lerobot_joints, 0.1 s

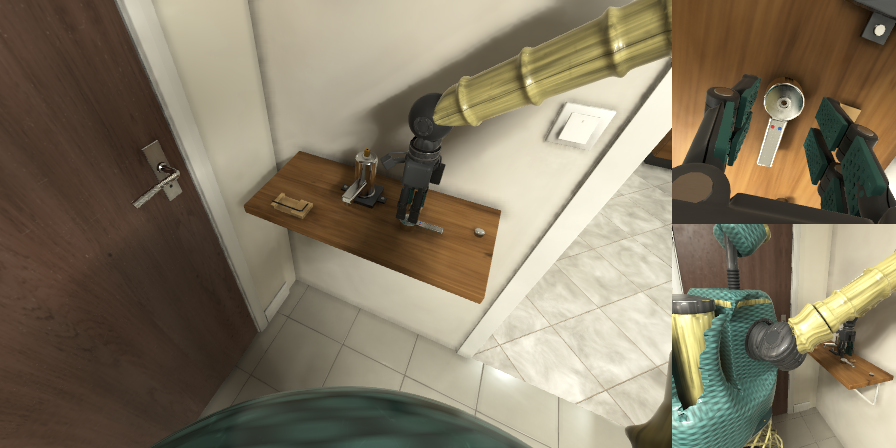R joints 137 35 29 116 -62 -52 -10, 658 -226 68, -1 0 -100, 88 -48 0, 51. Torso joints 598. Base. Head -4 47. Camera 130 -7 586, 68 -5 -73, -7 -100 0
{"j1.pos": 137.0, "j2.pos": 35.0, "j3.pos": 29.0, "j4.pos": 116.5, "j5.pos": -62.5, "j6.pos": -52.3, "j7.pos": -10.1, "grip.pos": 46, "t1.pos": 598.0, "forward.pos": 0.0, "left.pos": 0.0, "turn_left.pos": 0.0, "pan.pos": -4.1, "tilt.pos": 46.9}

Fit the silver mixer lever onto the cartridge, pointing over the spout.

{"j1.pos": 136.1, "j2.pos": 34.8, "j3.pos": 28.5, "j4.pos": 116.5, "j5.pos": -63.4, "j6.pos": -51.1, "j7.pos": -10.6, "grip.pos": 46, "t1.pos": 598.1, "forward.pos": 0.0, "left.pos": 0.0, "turn_left.pos": 0.0, "pan.pos": -4.1, "tilt.pos": 46.9}
